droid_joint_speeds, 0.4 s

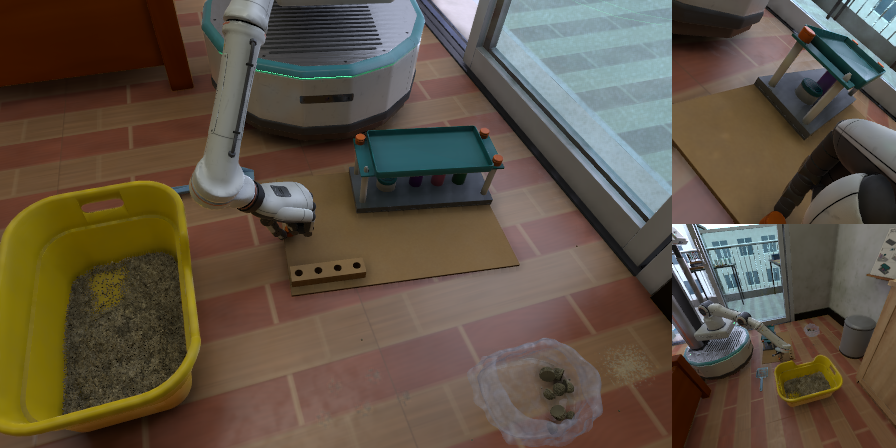R joints 22 96 37 -123 -93 62, 617 -123 35, -2 5 -100, -34 94 5, 8, tips 22 46 176, 22 88 177, 9 62 98, -14 57 88, -30 57 79. Torso joints 23. Base. Camera 1289 -137 895, -61 11 -78, 14 99 4

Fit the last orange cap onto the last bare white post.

[-0.21, -0.47, 0.61, -0.18, 0.04, -0.30, 0.96, 0.000, 0.000, 0.000, 0.000, 0.000, 0.000, 0.000, 0.000, -0.003, 0.000, 0.002, -0.003, -0.001, 0.001, -0.004, 0.000, 0.000, 0.000, 0.000]
